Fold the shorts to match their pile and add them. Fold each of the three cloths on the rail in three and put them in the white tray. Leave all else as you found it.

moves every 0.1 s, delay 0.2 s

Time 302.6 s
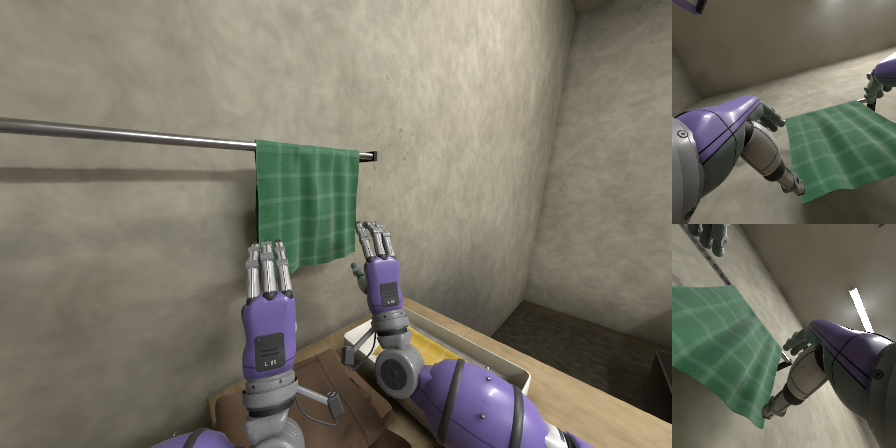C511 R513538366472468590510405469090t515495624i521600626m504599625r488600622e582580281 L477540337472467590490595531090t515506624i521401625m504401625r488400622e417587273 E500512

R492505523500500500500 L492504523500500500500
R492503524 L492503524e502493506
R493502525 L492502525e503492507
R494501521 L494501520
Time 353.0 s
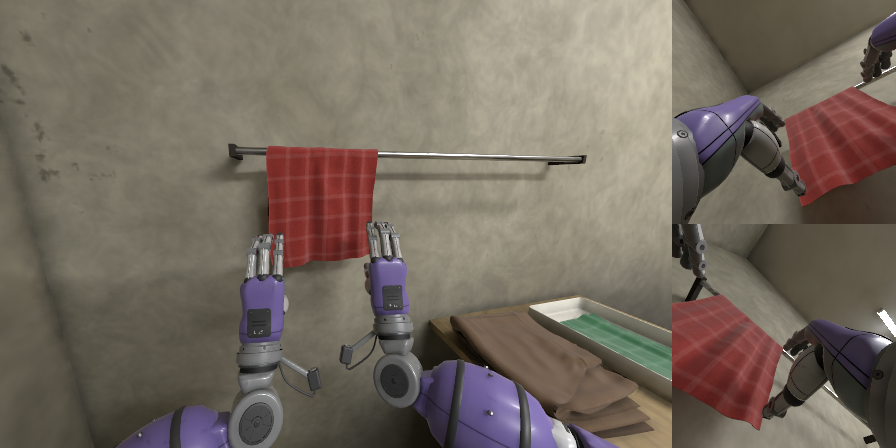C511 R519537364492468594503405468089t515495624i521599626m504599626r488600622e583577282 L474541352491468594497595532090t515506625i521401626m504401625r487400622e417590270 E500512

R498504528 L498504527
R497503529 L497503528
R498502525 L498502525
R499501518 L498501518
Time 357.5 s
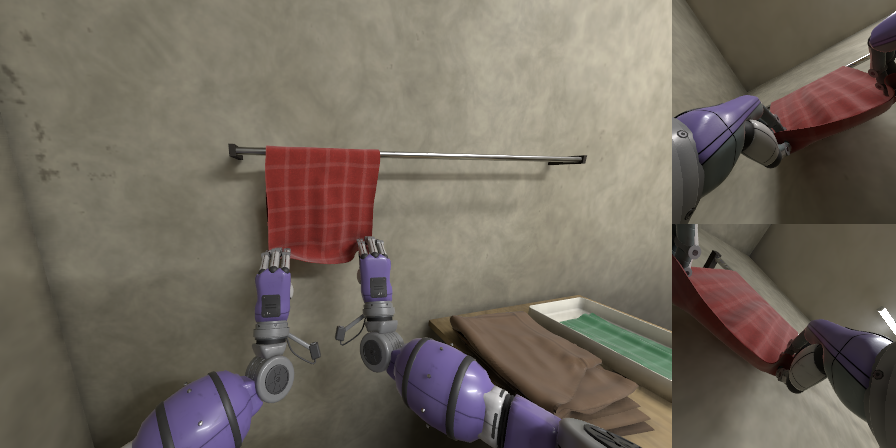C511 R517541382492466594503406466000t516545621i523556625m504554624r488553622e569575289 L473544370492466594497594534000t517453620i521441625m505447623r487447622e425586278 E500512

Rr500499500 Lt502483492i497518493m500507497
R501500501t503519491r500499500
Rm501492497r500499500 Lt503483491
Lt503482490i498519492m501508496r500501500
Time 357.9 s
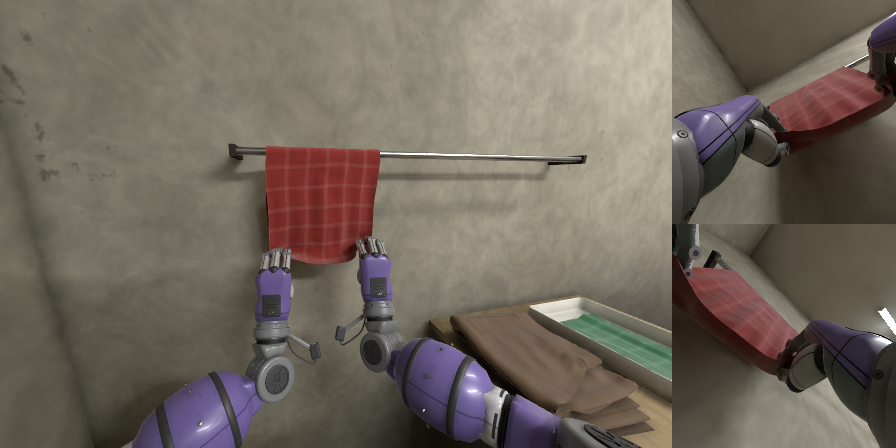C511 R517541382492466594503406466000t516546621i524554624m504554624r488551621e569575289 L473544370491466594497594534000t516452620i522442625m504447624r487449622e425586278 E500512

Ri496484494r500499500
Rt503520490 Lr500501500
Rr500499500 Lt502483491
Rm500491497r500499500 Li495516493
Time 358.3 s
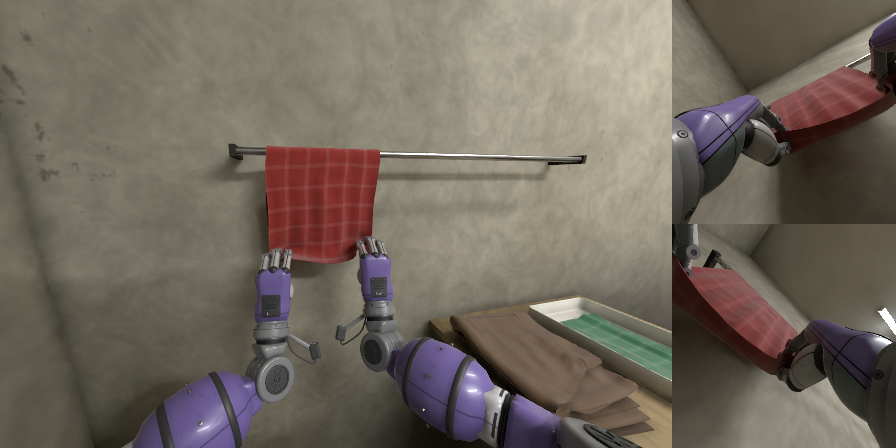C511 R518541382492466594503406466000t516546621i525553625m505554624r488550622e569575289 L472544370491465593497594534000t516451620i525444625m505447624r487450622e425586278 E500512

hold
Rm500491496r500499500 Lt503483491
Rt503521490
Lm500509496
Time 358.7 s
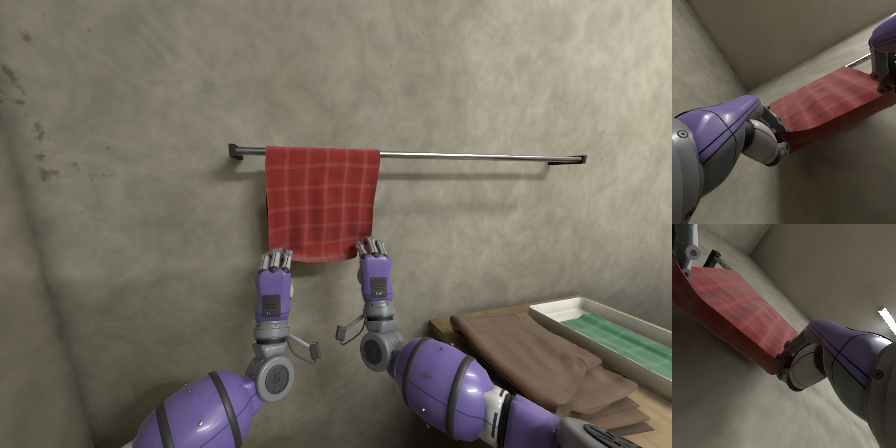C511 R518541382492466594503406466000t516546621i526551625m505554625r488549622e569575289 L473544370491466594497594534000t515451620i524445625m505447625r487450622e425586278 E500512

Rm500490496 Lr500501500
Rt503521489i494486493r500499500
hold
Ri493487494
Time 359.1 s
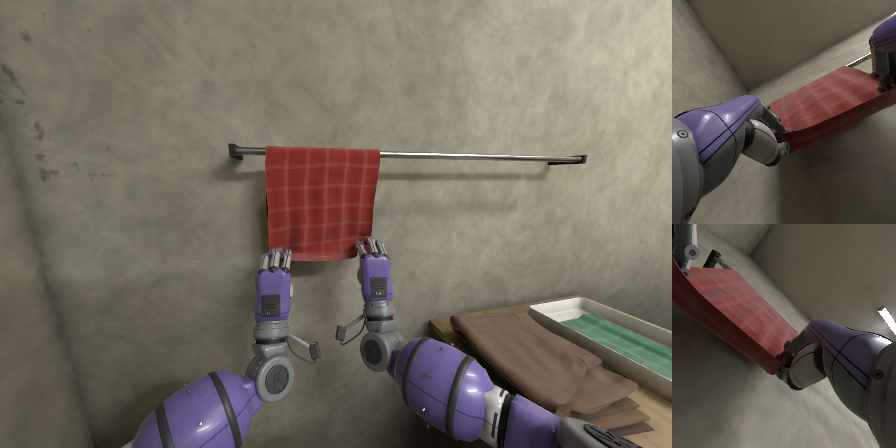C511 R518541382492466594503406466000t516547621i526551625m505554625r488548622e569575289 L473544370491466594497594534000t515451620i524445625m505447625r487450622e425586278 E500512

hold
Rt504521489
Ri498485492m501488494
Ri499484492
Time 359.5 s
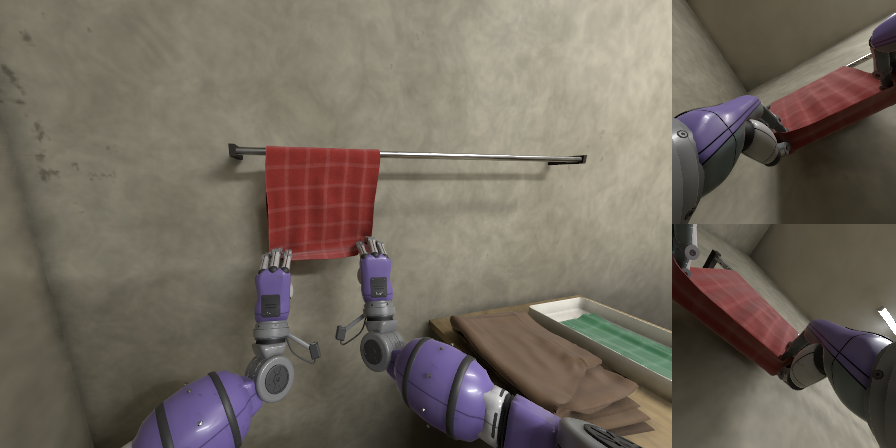C511 R517541382492466594503406466000t513547621i521550625m504554626r488547622e569575289 L473544370492466594497594534000t515451620i524445625m505447625r487451622e425586278 E500512

R500500500
hold
hold
hold
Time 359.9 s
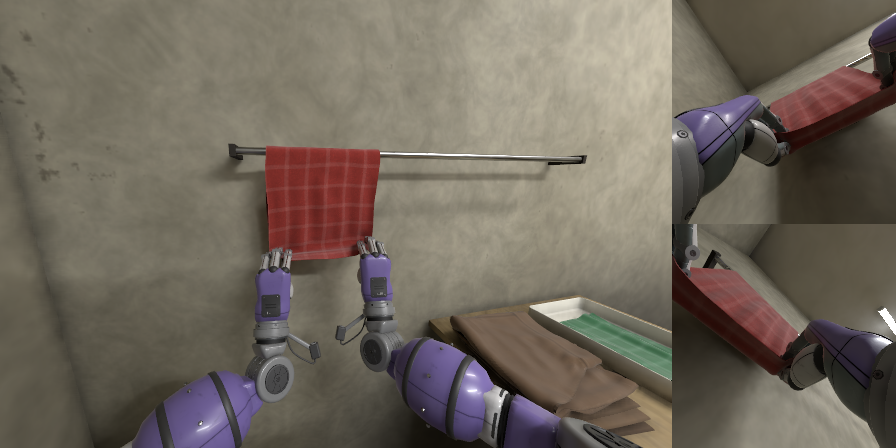C511 R517541382492466594503406466000t513547621i522550625m504555627r488547622e569575289 L473544370492466594497594534000t515451620i524445625m505447625r487451622e425586278 E500512

Ri497485493
hold
R501497498499500500500 L500496497499500500500
R501492494498499500500 L501490494498500500500
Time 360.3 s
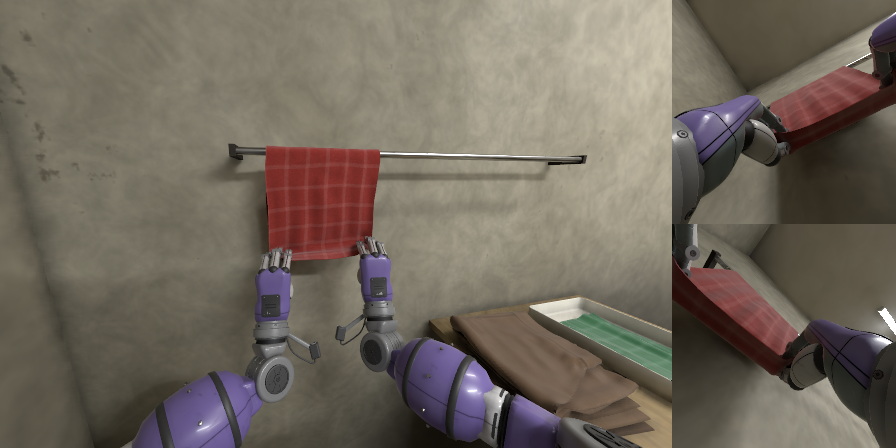C511 R517541382492466594503406466000t513547621i524550624m504555627r488547622e569575289 L473544370492466594497594534000t515451620i524445625m505447625r487451622e425586278 E500512

R502486489497499500500 L501483489497499500500e491497497
R502481486496498500500 L502478486496498499500t503482491e490497497
R502477485495498499500e523492495 L502473484495498499500
R503475485494498499500e523490495 L502472483494498500500
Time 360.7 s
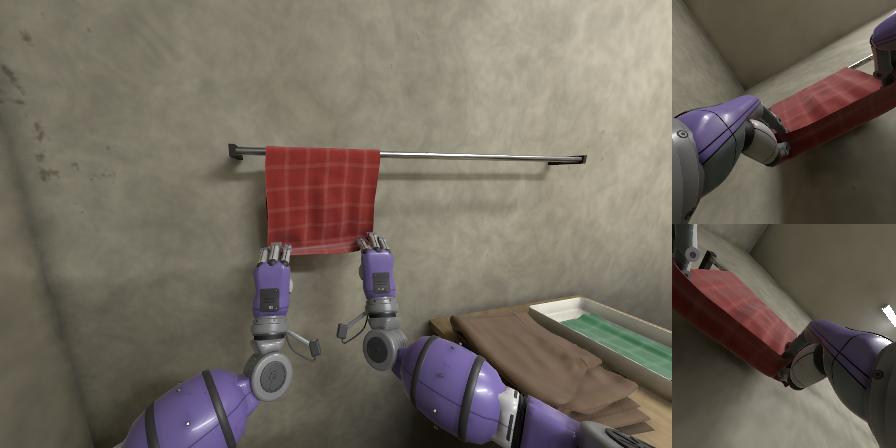C511 R518537379491469595503405469000t513547621i524549624m504555627r488547622e573574288 L473540367491469595497595531000t515451620i524445625m505447625r487451622e423586277 E500512

R502474485494497499500 L501471483494497500500i496517492
R502475485495497499500 L501471484495497499500m500510495
R502473486495498499500 L501470485495498499500
R501473488494498500500 L501471485494498499500
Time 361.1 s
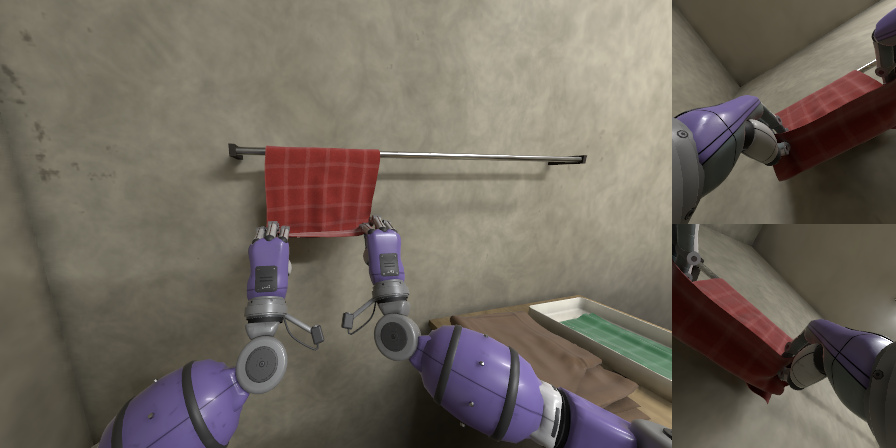C511 R518527372487478597503402478000t513547621i524549624m504555627r488547622e582571286 L474528360487478597497597522000t515451620i523444625m505447625r487451622e420585277 E500512

R501471489494498499500 L501469485494498499500e501488508
R501472489494499499500 L501469486494499499500e501485510
R500471489494500499500e509479501 L500469487494499499500e502484511
R499471490494499499500 L499470487494499499500e503484511
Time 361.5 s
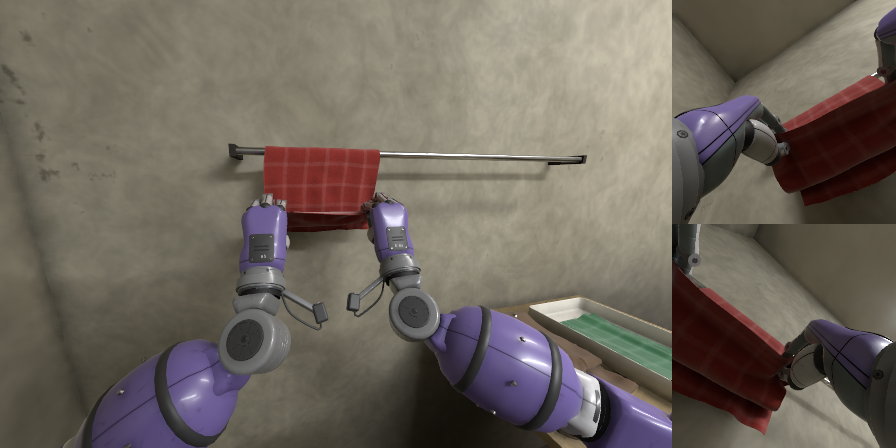C511 R519516367484486598502401487000t513547621i524549624m504555627r488547622e587567285 L474515354484486598498599513000t514451620i522444625m504447625r487451622e421582279 E500512

R500469490493499499500 L499469487494499499500e505480513
R500469490493499499500 L499469487493499499500e506477514
R499468490493499499500 L499469488493499499500e508475514
R499468492494499499500 L499468488494499499500e509474513
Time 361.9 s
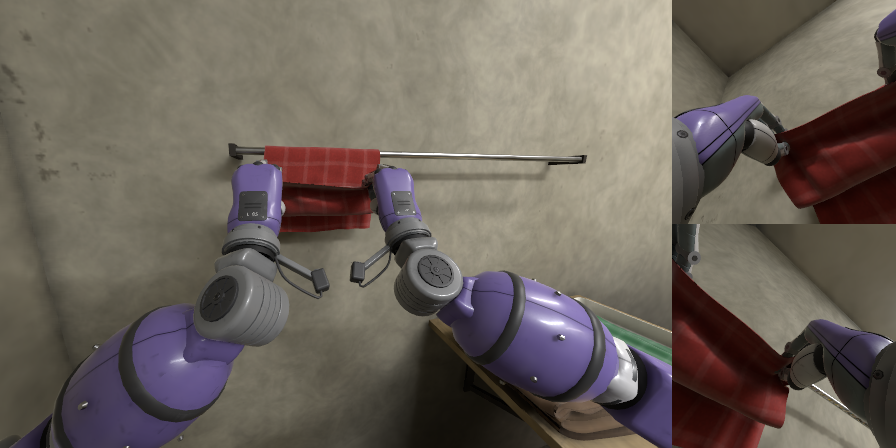C511 R518503363483496598501400496000t513547621i524549624m504555627r488547622e591557285 L474503349483496598499600504000t514451620i522444625m504447625r487451622e422574284 E500512

R499468493494499498500 L499469489494499499500e511472513
R499469493494499499500t505521489 L499470490494499498500e510472512
R499474494495500499500 L499476492495499499500
R499481496496500499500 L498482494496499499500
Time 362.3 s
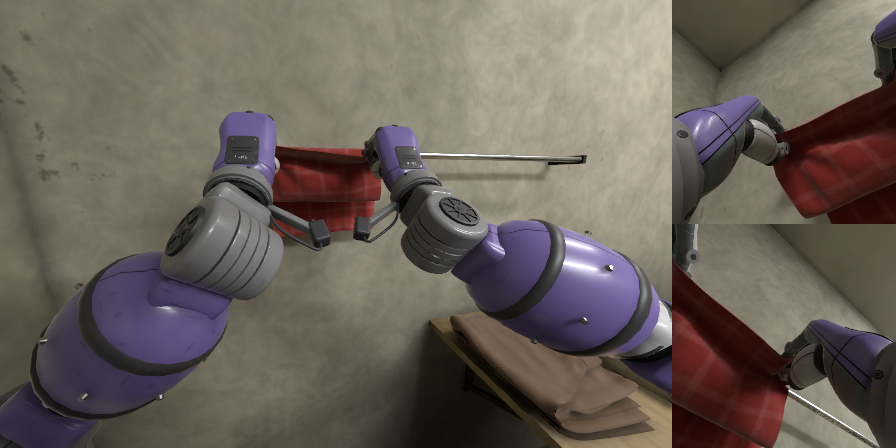C511 R518490359481506598499400505000t513547621i524549624m504555627r488547622e592545286 L474490344481506598501600495000t514451620i522444625m504447625r487451622e426563290 E500512

R499490499 L499490498
R500495500
L499500500500500500500
hold
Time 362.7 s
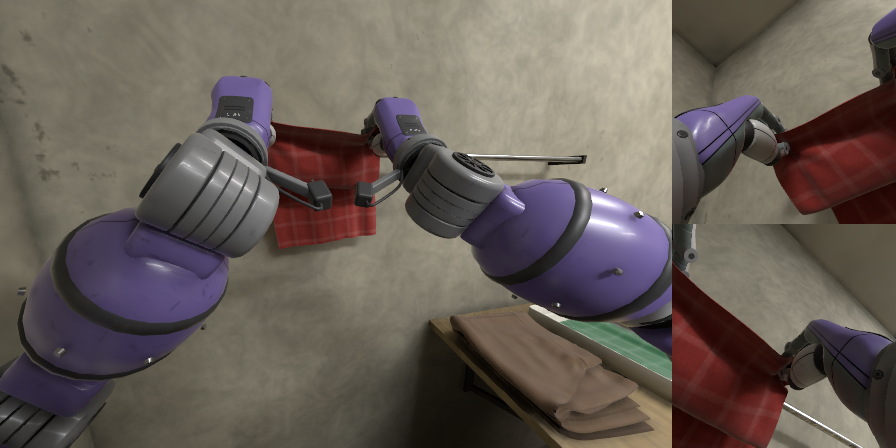C511 R517483358481510598498401510000t513547621i524549624m504555627r488547622e591538287 L474483342481510598502599490000t514451620i522444625m504447625r487451622e429556293 E500512

hold
L500500500
hold
hold
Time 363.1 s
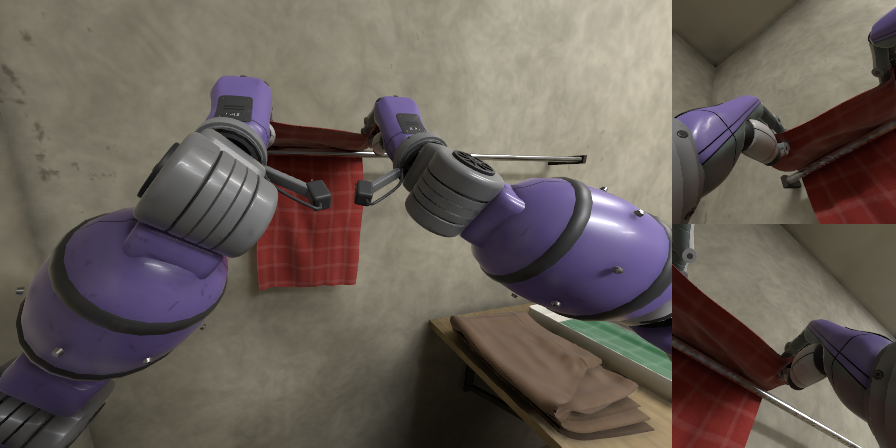C511 R517483358481510598498401510000t513547621i524549624m504555627r488547622e591538287 L473483342481510598502599490000t515451620i522444625m504447625r487451622e429556293 E500512

hold
hold
hold
hold
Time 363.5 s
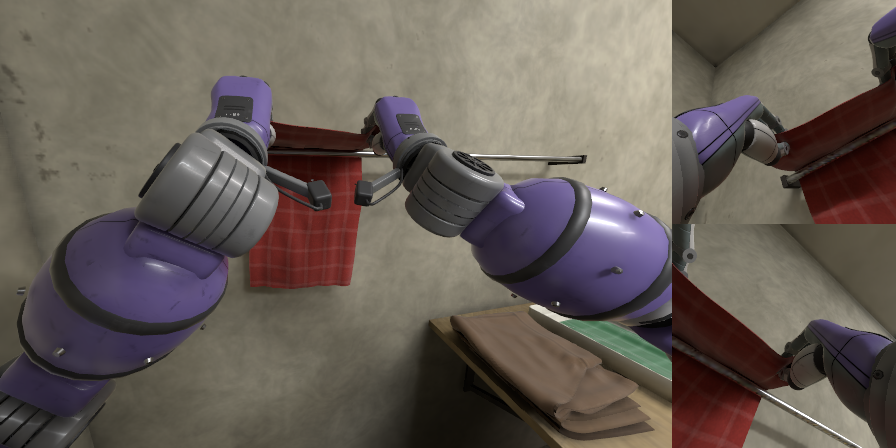C511 R517483358481510598498401510000t513547621i524549624m504555627r488547622e591538287 L473483342481510598502599490000t515451620i522444625m504447625r487451622e429556293 E500512

hold
hold
hold
hold
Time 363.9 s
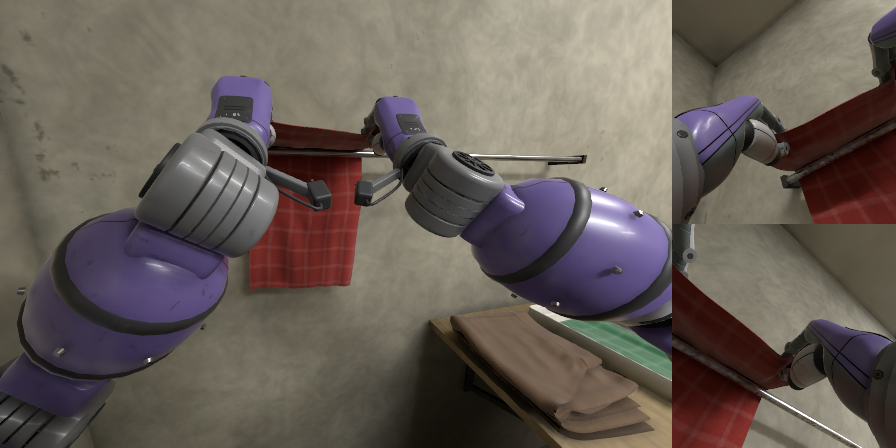C511 R517483358481510598498401510000t513547621i524549624m504555627r488547622e591538287 L473483342481510598502599490000t514451620i522444625m504447625r487451622e429556293 E500512

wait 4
B500500499
B499500492
B497500479
B494500464
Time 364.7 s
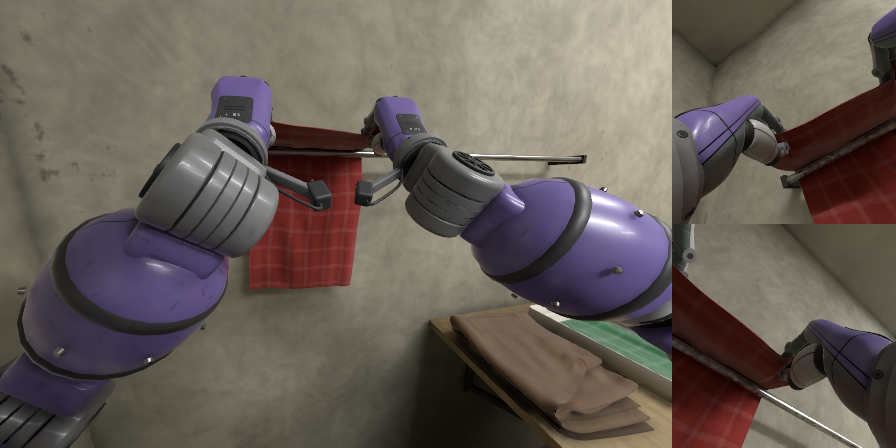C511 R517483358481510598498401510000t513547621i524549624m504555627r488547622e591538287 L473483342481510598502599490000t515451620i522444625m504447625r487451622e429556293 E500512

B492500452
B491500441
B489501433
B488501427
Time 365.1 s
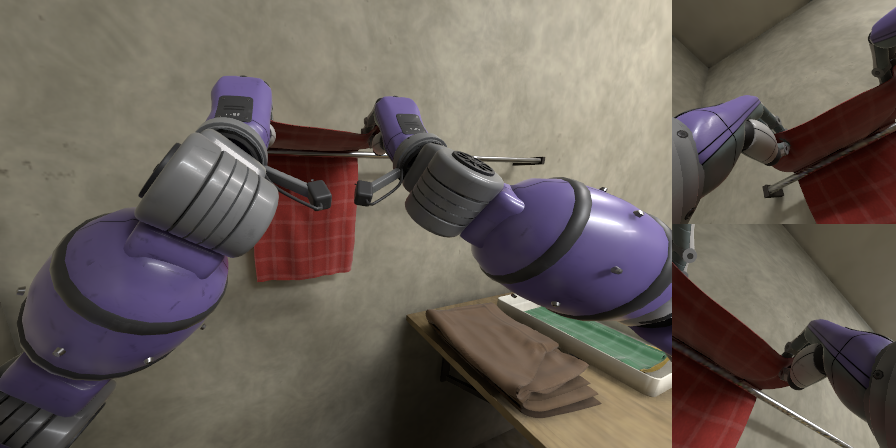C511 R517483358481510598498401510000t513547621i524549624m504555627r488547622e591538286 L473483342481510598502599490000t514451620i522444625m504447625r487451622e429556293 E500512

B488501425
B488500424
B489500427
B489501432
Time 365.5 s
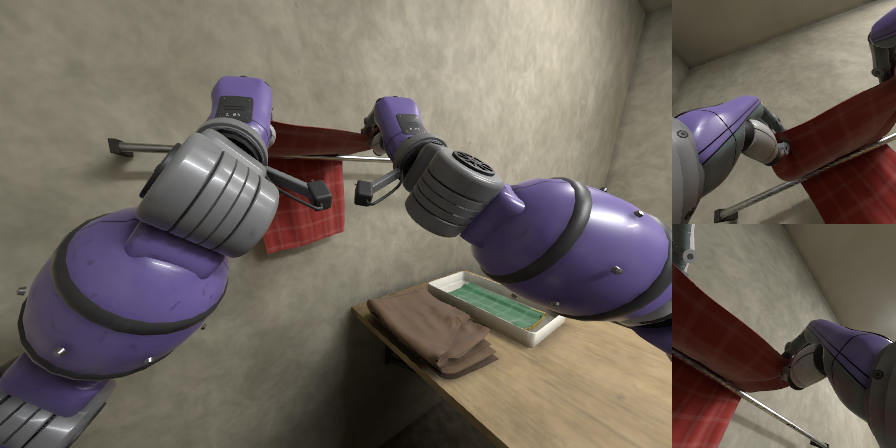C511 R517483358481510598498401510000t513547621i524549624m504555627r488547622e591538287 L474483342481510598502599490000t514451620i522445625m504447626r487451622e429556293 E500512

B490501440
B492500451
B495500464
B497500478
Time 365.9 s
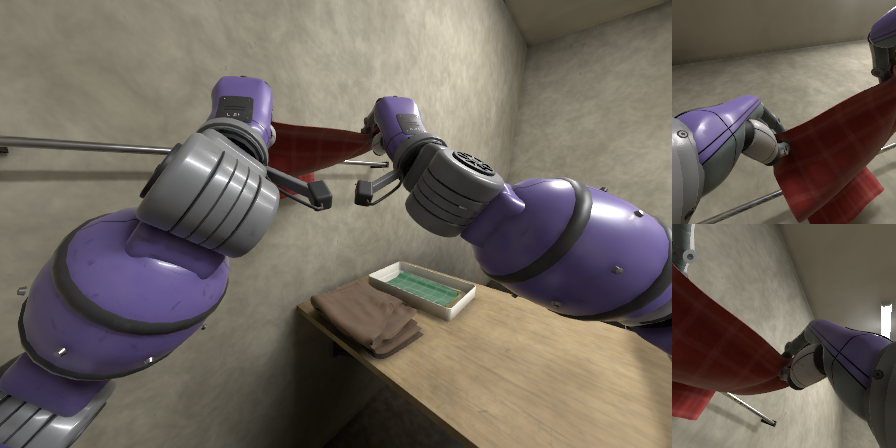C511 R517483358481510598498401510000t513547621i524549624m504555626r488547622e591538287 L474483342480510598502599490000t514451620i522445625m504446626r487451622e429556293 E500512

hold
hold
hold
hold
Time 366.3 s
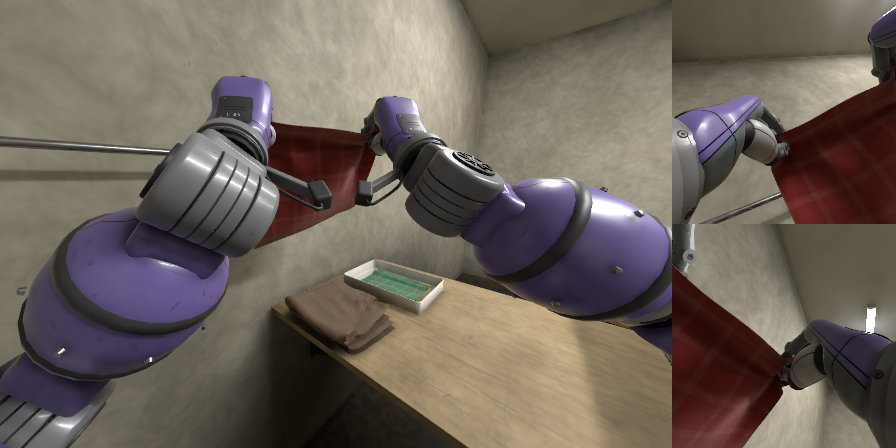C511 R517483358481510598498401510000t513547621i524549624m504555626r488547622e591538287 L474483342480510597502599490000t514451620i522445625m504446626r487451622e429556293 E500512

hold
L500500500
R500500500 L500500500
hold
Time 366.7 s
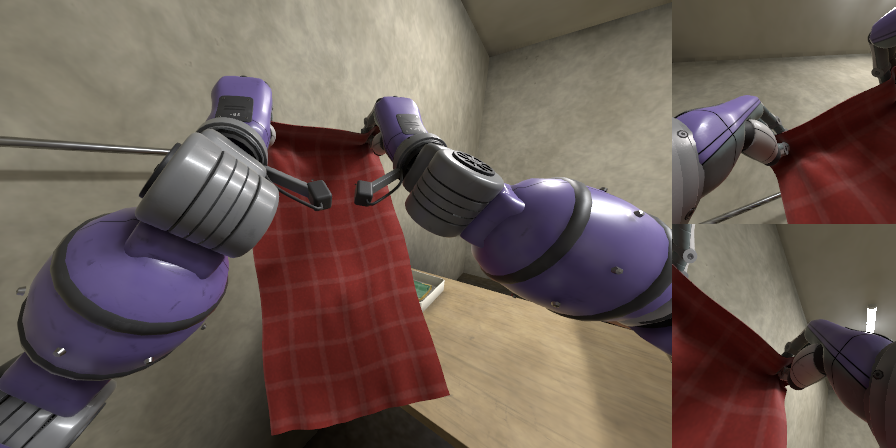C511 R517483358481510598498401510000t513547621i524549624m504555626r488547622e591538287 L474483342481510598502599490000t514451620i522445625m504446626r487451622e429556293 E500512

hold
R498499501500501500500 L497499504500501500500
R496498502499502500500 L494498508499502500500
R494497504498503500500 L490497514498503500500
